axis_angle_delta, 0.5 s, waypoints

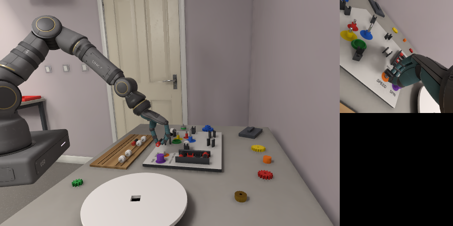R 531 34 66, -1 -1 -100, 94 -35 -1, 9, tips 13 29 104, 20 50 105, 5 50 105. Base. Camera 502 -658 319, 10 97 -22, 99 -11 -5

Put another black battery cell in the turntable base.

position: 11.5 -6.3 -1.5; rotation: 0.35 -0.77 0.54 0.9; gripper: 0.0; thumb: 0.1 1.7 -0.6; index: -0.1 -0.9 -0.3; middle: -0.1 -0.8 -0.3
base: 0.0 0.0 0.0
